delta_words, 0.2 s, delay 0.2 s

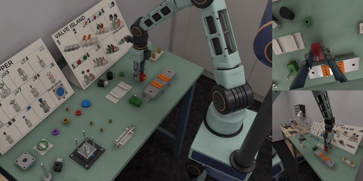R 20 1059 1043, 0 100 1, 56 -1 83, 29. Base. Camera 1115, 0 75 66, 100 0 0

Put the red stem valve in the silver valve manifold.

R right 82 up 35 near 1 cw 1 close 10 B500500500
